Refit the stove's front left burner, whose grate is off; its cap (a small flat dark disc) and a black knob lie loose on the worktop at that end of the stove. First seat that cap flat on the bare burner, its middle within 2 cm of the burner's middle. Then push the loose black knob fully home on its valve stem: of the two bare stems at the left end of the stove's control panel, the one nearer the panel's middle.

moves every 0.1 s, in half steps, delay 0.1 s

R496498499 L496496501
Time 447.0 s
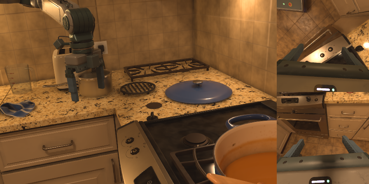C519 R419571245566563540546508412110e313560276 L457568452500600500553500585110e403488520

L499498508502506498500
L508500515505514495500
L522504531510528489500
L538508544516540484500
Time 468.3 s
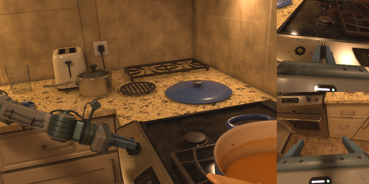C519 R419571244566563540546508412110e313560276 L489605435586545521524500403013e366574472

hold
hold
hold
hold
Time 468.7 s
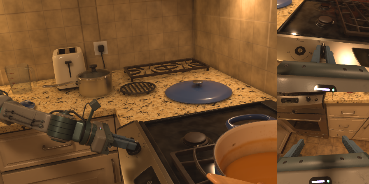C519 R419571245566563540546508412110e313560276 L489605435587545521524500403014e365574472

L498496500500500500526
hold
hold
L496498501
hold
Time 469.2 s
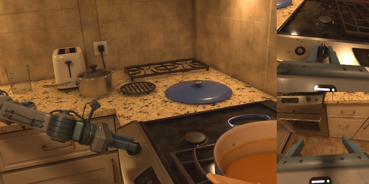C519 R419571245566563540546508412110e313560276 L489605435587545521524500403040e365574472

hold
L498496502
L490486499
L478474495500500500503
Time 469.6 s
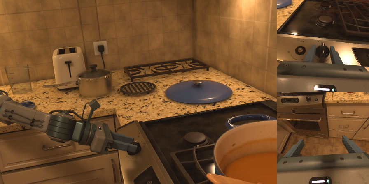C519 R419571245566563540546508412110e313560276 L489605435587545521524500403040e365574472

L457460490
L437448485500500500511
L416446480
L400450476500500500507
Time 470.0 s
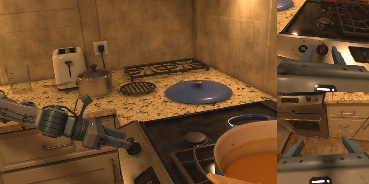C519 R419571245566563540546508412110e313560276 L481599433587545521524500403051e360574474

L396458476
L404466479
L422474483
L443482488
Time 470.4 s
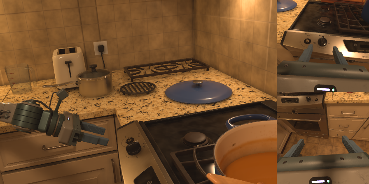C519 R419571244566563540546508412110e313560276 L466593429587545521524500403058e348575474

L465490493
L482494498500500500503
hold
hold
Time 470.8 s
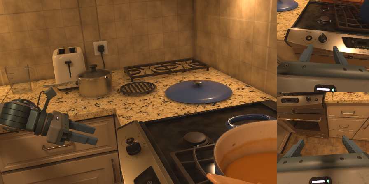C519 R419571244566563540546508412110e313560276 L462592428586546521524500403058e344576473

hold
hold
hold
hold
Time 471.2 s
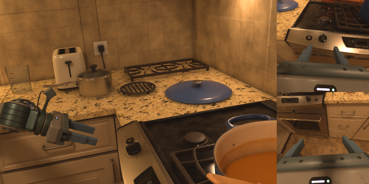C519 R419571245566563540546508412110e313560276 L462592428586546521524500403061e344576473

hold
hold
hold
hold
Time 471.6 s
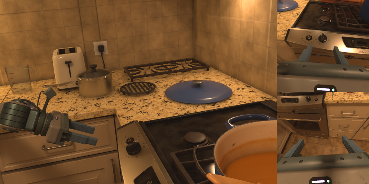C519 R419571245566563540546508412110e313560276 L462592428586546521524500403061e344576473

hold
hold
hold
hold
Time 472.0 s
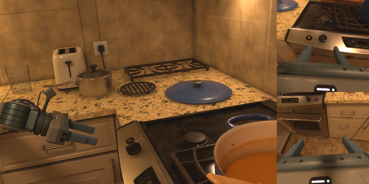C519 R419571245566563540546508412110e313560276 L462592428586546521524500403061e344576473

done
